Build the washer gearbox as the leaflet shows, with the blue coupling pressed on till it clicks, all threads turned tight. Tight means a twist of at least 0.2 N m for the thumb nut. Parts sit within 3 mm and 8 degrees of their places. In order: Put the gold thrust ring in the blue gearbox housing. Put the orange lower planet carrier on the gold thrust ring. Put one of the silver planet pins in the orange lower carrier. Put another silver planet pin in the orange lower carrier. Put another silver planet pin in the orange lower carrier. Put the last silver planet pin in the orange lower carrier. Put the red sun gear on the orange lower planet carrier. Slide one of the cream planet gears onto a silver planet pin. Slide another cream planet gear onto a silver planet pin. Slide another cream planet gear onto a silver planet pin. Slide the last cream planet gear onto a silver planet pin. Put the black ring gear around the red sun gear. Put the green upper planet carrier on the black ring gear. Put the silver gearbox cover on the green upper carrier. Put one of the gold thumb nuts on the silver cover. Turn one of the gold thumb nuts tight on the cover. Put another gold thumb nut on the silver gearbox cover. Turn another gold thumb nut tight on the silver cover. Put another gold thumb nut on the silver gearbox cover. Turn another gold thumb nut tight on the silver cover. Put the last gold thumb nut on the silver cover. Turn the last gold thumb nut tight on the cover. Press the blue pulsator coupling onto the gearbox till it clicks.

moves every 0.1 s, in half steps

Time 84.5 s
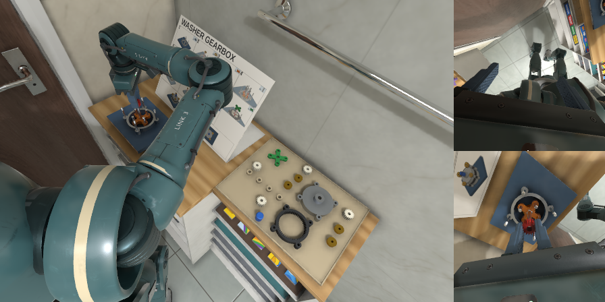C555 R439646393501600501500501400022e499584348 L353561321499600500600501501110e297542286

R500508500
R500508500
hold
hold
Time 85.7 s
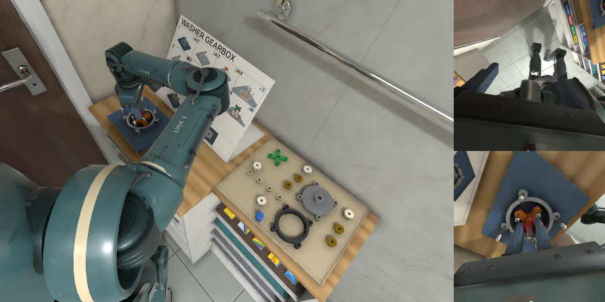C555 R439659393502600500500500400022e498590349 L353561321499600500600501501110e297542286

R500520500500500500510
R500512500500500500508
hold
hold
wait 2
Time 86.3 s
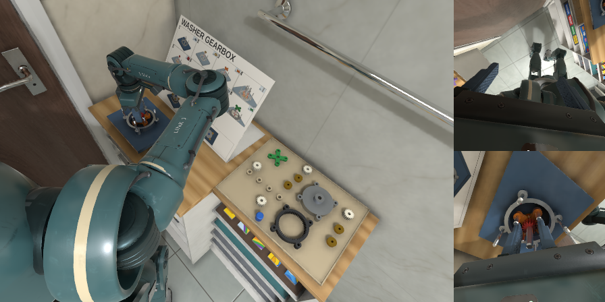C555 R439662393502600500500500400030e498591349 L353561321499600500600501501110e297542286

R500490500
R500478500
R500456500
R500438500500500500507
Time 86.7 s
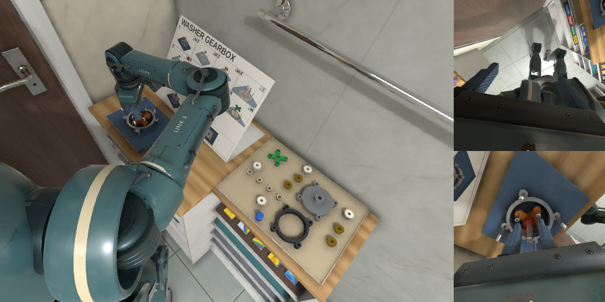C555 R440657393502600501500501400030e498589349 L353561321499600500600501501110e297542286

R504422496500498500500
R513422489500496500500e517454490
R539444472500492500500
R567474453500486500500
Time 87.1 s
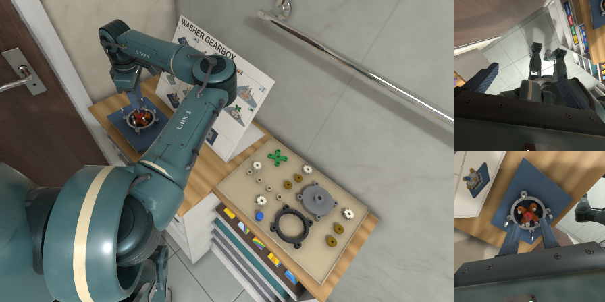C555 R441643391502600501502501400037e503581346 L353561321500600500600500501110e297542286

R586494441498482500500
R590502436498482500500
R588508437498482500500
R590512436500480500500
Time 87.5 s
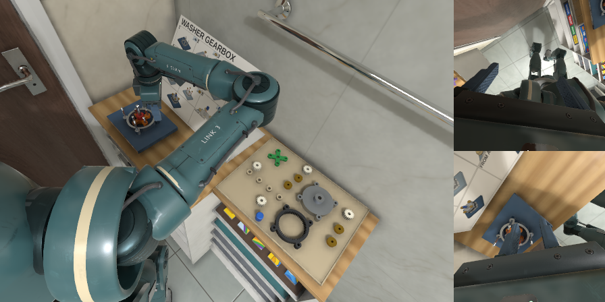C555 R462642377501600501516501401037e522581334 L353561321500600500600500501110e297542286

R590514436500480500500
R590514434498482500500
R590516436498482500500
R588516437498480498500
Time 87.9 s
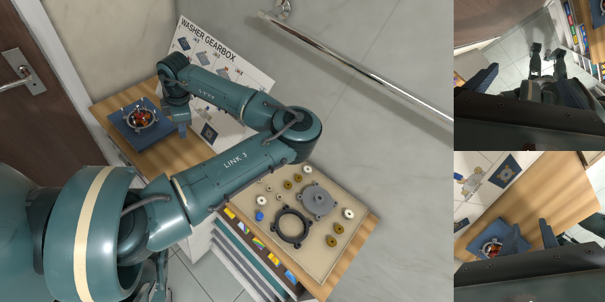C555 R481645363500600501530501405037e538585315 L353561321500600500600500501110e297542286

R586516437498480498500
R588516437500482500500
R588518437500482500500
R590518436498482500500
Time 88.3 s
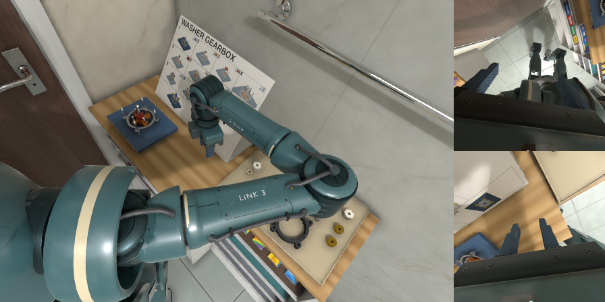C555 R499648349500600501544501410037e547589292 L353561321500600500600500501110e297542286

R588516439498482500500
R588516437500482500500
R586516437500480498500e493516392
R590518434500480498500e485518399
